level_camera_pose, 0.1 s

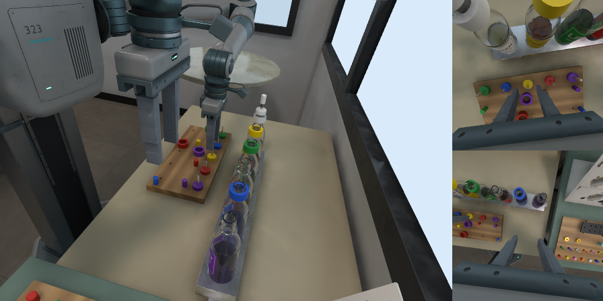R -84 252 349, 0 100 0, -24 0 -97, 55. L -2 466 689, 0 100 0, -24 0 -97, 47. Base. Camera 559, 6 59 81, 100 -9 0
R479563337500600500476500403055 L500616422500600500476500403047 B500500500

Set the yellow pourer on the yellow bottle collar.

L500624422500600500476500403047
